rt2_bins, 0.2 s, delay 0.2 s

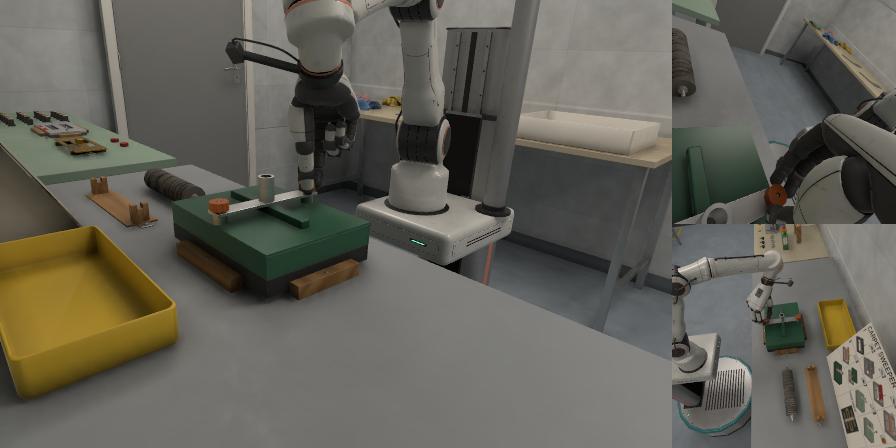R 519 98 935, 1 -1 -100, -74 -68 0, 19, tips 21 45 176, 33 88 178, 9 84 178, -14 61 79, -31 59 72. Camera 1016 686 1145, -65 -67 -35, -73 68 4

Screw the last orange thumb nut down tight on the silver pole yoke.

0 128 128 128 129 128 54 246 128 128 128 128 128 128 128 128 128 128 128 128 128 128 128
